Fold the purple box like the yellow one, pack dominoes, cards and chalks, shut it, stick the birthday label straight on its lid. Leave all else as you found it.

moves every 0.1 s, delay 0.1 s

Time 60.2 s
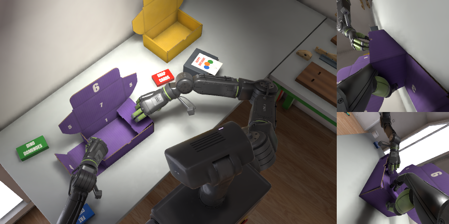C558 R475793425452587513428470437036t514522624i524575625m506573625r490541563l478539556e588764431 L425800397443550565424496436000t515461624i523447625m507448625r490457556l478459551e415774279

R499506497516501489500t501504500m500498500
R499506498515501490500t501504500m500498500
R500505500509501495500t501504500i500497500m500497500
R502504502t501504500m500497500
R503505503499500501500t500505499i500496499m500497499
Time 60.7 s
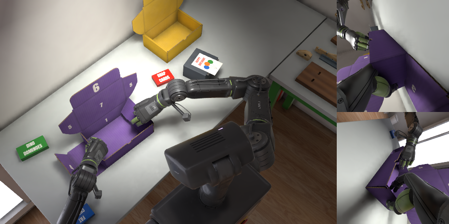C558 R475796425467587537425499434028t515526624i523570625m506569625r490541562l478539556e582761434 L425800396443550565424496436000t515461624i523448625m507448625r490457556l478459551e415774279

R503505503498500502500i500495499m500497500
R503504503t500504499i500496499l501500501
R503503503499500501500
R503504503
R503504503500500501500t500501500
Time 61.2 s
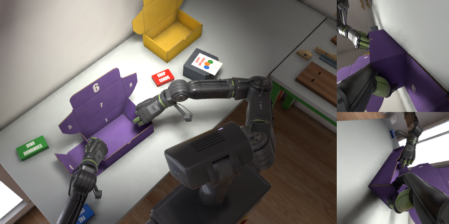C558 R476798426464587535425496434020t515532623i523569625m506566625r490541562l479539557e584762433 L425800396443550565424496436000t515461624i523448625m507448625r490457556l478459551e415774279

Rt500502500i500496500m500498500
R502503502t500503499i500495499m500497499l500500499
Rt500504499r500501499
Rt501504499i500494499m500496499
Rt501505499i500494499m500496499
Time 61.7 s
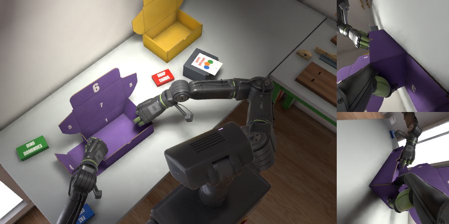C558 R477798426463586535425494434018t515535622i523569625m506566625r490541562l479539556e585762433 L425800396443551565424496436000t515461624i523448625m507448625r490457556l478459551e415774279

Rt501505498i500493499m500495498
R502506502t501506498r500500499l500501499
R502512502t501507498i499492499m500494498
R502517502t501508497i499492498 Li499505498
R502521502t502509497
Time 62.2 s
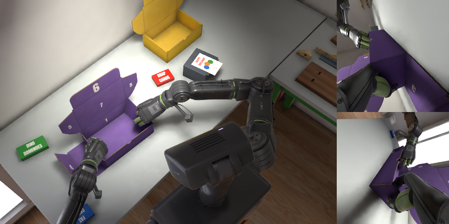C558 R477799426463586535425494434015t515536622i523567625m506564624r490541561l479540555e586763433 L425800396443550565424496436000t515461624i523448625m507448625r490457556l478459551e415774279

R502518502t502511496i500492498m500493498r499500499l500500499
R502518501t502512496i500492498m499493498
Rt502513496r500499500
R503517502t503515495i499493498m500494498
hold
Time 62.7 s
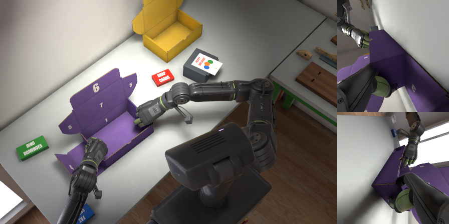C558 R476801426462585536425494434011t514536622i523562624m506561623r489543559l478540554e586764432 L425800396443550565424496436000t515461624i523447625m507448625r490457556l478459551e415774279

Rt503518494i499491498m500492498r500499500
hold
R503519502t503520492i499491497m499492497l501500499
R503520502
R503521502t504522491i499491497m499491497r500499499
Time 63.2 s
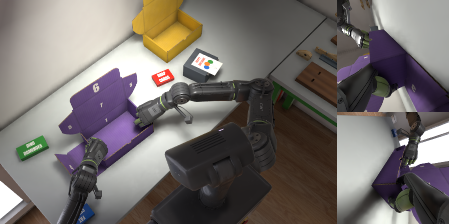C558 R476801426462585536425495434009t514536622i523561624m506560623r489543559l478540554e585764432 L425800396443550564424496435000t515461624i523447625m507448625r490457556l478459551e415774279

hold
R503521501t504523490i498490497m500491496l500501499
Rt504524490m500491496
Rt505525489i498490496m500490496
Li500505498m498509495
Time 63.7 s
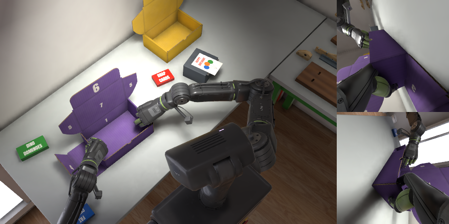C558 R477801426463585536425495434007t514537622i522560624m506559623r489544558l478541552e585764432 L425800396442550564424496435000t515461624i523447625m507448625r490457556l478459551e415774279

Rt504523490i499491497m499491496r500499499l500500499
Rt504517494i500495498m499495498
Rt503512496i500497499m500497499
Rt503509498i500498500m500498500
R503521502t502507498i500499500m500499500l500501499
Rt502506499i500500501m500500501
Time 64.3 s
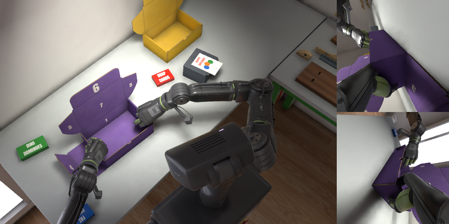C558 R476801426463585536425495434010t514535622i523560624m506559623r489545557l478542551e585764432 L425800396443550564424496435000t515461624i524447625m506448625r490457556l478459551e415774279

Rt502506499i500501500r501499499
Rt502505499m500501500
hold
Rt501505499
Rt502513496i500496499m500496499r500498501l501499501
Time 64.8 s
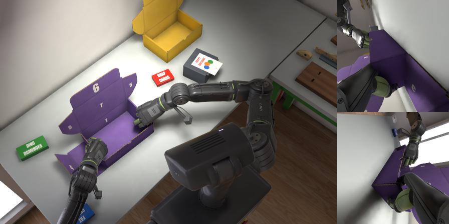C558 R476801426463585537425495434013t515533623i523562624m506561624r490544556l478542550e585764432 L425800396442550564424496435000t515461624i524447625m506448625r490457556l478459551e415774279

Rt504526489i499489496m499490495l501499502
Rt505533483i498485494m499486493l501500501
R505521502t505533483r501499500
Rt505534483i498488496m500488495
hold
